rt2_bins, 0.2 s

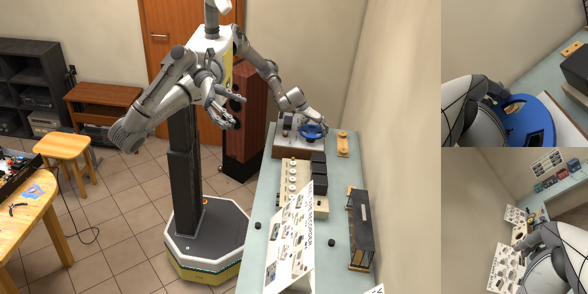R 258 -532 669, 91 -9 -39, -16 -97 -16, 104, tips 9 -10 133, 25 112 135, 7 113 135, -11 113 131. L 540 141 152, 0 1 -100, -100 5 0, 104, tips 8 17 129, 25 -119 131, 7 -120 131, -12 -117 129. Base. Camera 427 -1538 1305, -17 77 -61, 98 21 -1

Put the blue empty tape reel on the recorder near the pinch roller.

0 128 128 128 128 128 128 0 128 128 128 128 128 128 128 128 128 128 128 128 128 128 128 128 128 128 0 128 128 128 128 128 128 128 128 128 128 128 128 128 128 128
